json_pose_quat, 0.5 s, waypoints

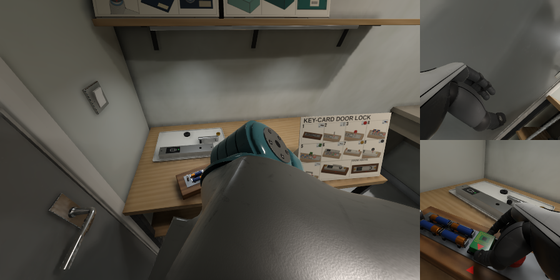R 128 -502 880, 44 38 -81, 68 -73 3, 20, tips 18 23 124, 15 71 125, 7 45 63. L 117 267 790, 34 -92 -18, -94 -35 -1, 38, tips 15 -20 124, 21 -74 125, 4 -74 125. Base. Head -76 40. Camera 81 -82 1395, 19 -74 -65, -97 -25 0
{"right": {"position": [0.128, -0.502, 0.880], "rotation": [0.099, -0.883, -0.355, -0.292], "gripper": 0.020, "thumb": [0.018, 0.023, 0.124], "index": [0.015, 0.071, 0.125], "middle": [0.007, 0.045, 0.063]}, "left": {"position": [0.117, 0.267, 0.790], "rotation": [0.365, 0.628, -0.440, 0.528], "gripper": 0.038, "thumb": [0.015, -0.020, 0.124], "index": [0.021, -0.074, 0.125], "middle": [0.004, -0.074, 0.125]}, "base": [0.000, 0.000, 0.000], "head": [-1.321, 0.707]}

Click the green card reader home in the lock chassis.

{"right": {"position": [0.130, -0.501, 0.876], "rotation": [0.104, -0.881, -0.356, -0.292], "gripper": 0.005, "thumb": [0.018, 0.042, 0.119], "index": [0.018, 0.051, 0.119]}, "left": {"gripper": 0.039, "thumb": [0.015, -0.019, 0.124]}}
